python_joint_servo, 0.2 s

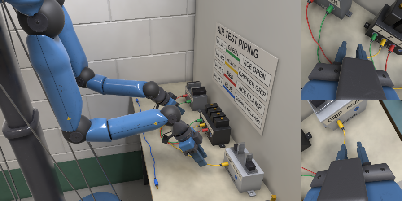R joints 6 -3 99 -13 -66 24, 522 -307 81, 47 -25 -84, -48 -88 0, 30. L joints -32 8 83 -35 -62 56, 568 41 82, 67 17 -72, 26 -97 1, 30. Torso joints 830. Base. Camera 165 -953 770, 22 83 -51, 96 -28 -5
right.servo_j([0.105, -0.048, 1.732, -0.222, -1.159, 0.426])
right.gripper.move(0.030)
left.servo_j([-0.563, 0.132, 1.443, -0.607, -1.084, 0.984])
left.gripper.move(0.030)
torso.move(0.830)
base.move(0.000, 0.000, 0.000)

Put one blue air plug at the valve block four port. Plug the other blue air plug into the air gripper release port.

right.servo_j([0.011, -0.111, 1.779, -0.405, -1.221, 0.764])
left.servo_j([-0.537, 0.071, 1.507, -0.681, -1.210, 1.156])
